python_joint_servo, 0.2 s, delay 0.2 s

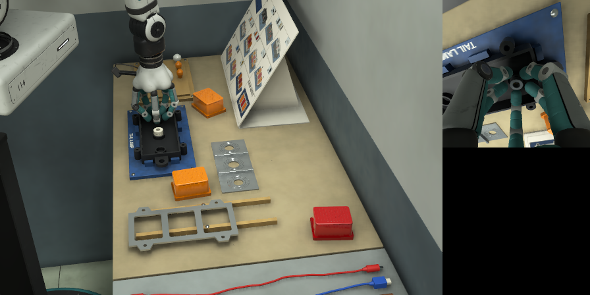R joints -58 49 120 0 11 20, 280 349 38, 0 0 -100, 79 61 0, 28, tips 0 -22 146, 21 -6 146, 13 18 147, -13 18 147, -21 -7 147. Torso joints 858. Base. Camera 802 -985 901, -21 80 -57, 97 23 -3
arm.servo_j([-1.008, 0.849, 2.091, -0.007, 0.200, 0.355])
arm.gripper.move(0.028)
arm.move_thumb(0.000, -0.022, 0.146)
arm.move_index(0.021, -0.006, 0.146)
arm.move_middle(0.013, 0.018, 0.147)
arm.move_ring(-0.013, 0.018, 0.147)
arm.move_little(-0.021, -0.007, 0.147)
torso.move(0.858)
base.move(0.000, 0.000, 0.000)

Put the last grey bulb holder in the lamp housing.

arm.servo_j([-1.032, 0.771, 2.095, 0.019, 0.269, 0.345])
arm.gripper.move(0.031)
arm.move_thumb(0.000, -0.023, 0.146)
arm.move_index(0.022, -0.007, 0.146)
arm.move_middle(0.014, 0.019, 0.147)
arm.move_little(-0.022, -0.008, 0.147)
